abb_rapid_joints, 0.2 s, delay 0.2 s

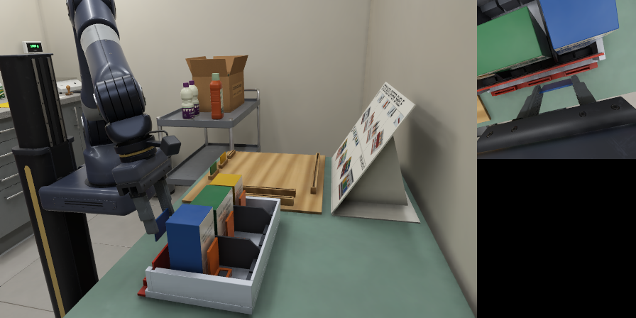R joints 53 37 78 11 57 -55, 403 -388 953, 21 0 -98, -5 -100 -1, 55. Torso joints 480. Base. Camera 667 -911 1254, -20 93 -32, 98 20 -3
MoveAbsJ [52.6,37.1,78.3,11.2,57.5,-54.9], vmax, fine, tool0;
g_MoveTo 55.0;
Set_torso [479.5];
Set_base [0.0,0.0,0.0];

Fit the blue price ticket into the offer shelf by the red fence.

MoveAbsJ [55.7,44.6,70.1,11.4,58.3,-57.9], vmax, fine, tool0;
g_MoveTo 49.1;
